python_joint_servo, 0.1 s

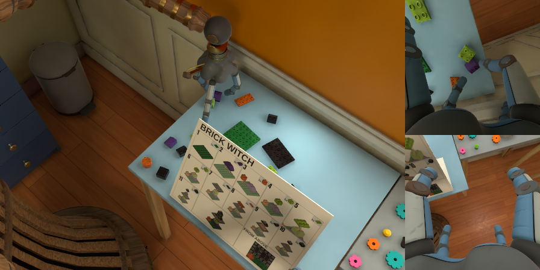R joints 26 16 0 122 19 -112 101, 645 -416 237, 49 9 -87, -36 -89 -29, 195, tips 0 -110 179, 109 0 179, 0 109 179, -109 0 179. L joints 57 70 -106 89 69 -74 7, 680 365 47, 0 0 -100, -87 50 0, 50, tips 0 35 179, 146 0 158, 0 -35 178, -146 0 157. Torso joints 424. Base. Camera 460 -470 1198, 10 50 -86, 97 -22 -2
right.servo_j([0.447, 0.280, -0.002, 2.133, 0.324, -1.960, 1.766])
right.gripper.move(0.195)
right.move_thumb(0.000, -0.110, 0.179)
right.move_index(0.109, 0.000, 0.179)
right.move_middle(0.000, 0.109, 0.179)
right.move_ring(-0.109, 0.000, 0.179)
left.servo_j([1.003, 1.224, -1.857, 1.551, 1.210, -1.289, 0.129])
left.gripper.move(0.050)
left.move_thumb(0.000, 0.035, 0.179)
left.move_index(0.146, 0.000, 0.158)
left.move_middle(0.000, -0.035, 0.178)
left.move_ring(-0.146, 0.000, 0.157)
torso.move(0.424)
base.move(0.000, 0.000, 0.000)

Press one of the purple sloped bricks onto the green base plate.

left.servo_j([0.996, 1.210, -1.864, 1.532, 1.201, -1.279, 0.113])
left.gripper.move(0.041)
left.move_thumb(0.000, 0.029, 0.179)
left.move_index(0.145, 0.001, 0.158)
left.move_middle(0.000, -0.031, 0.178)
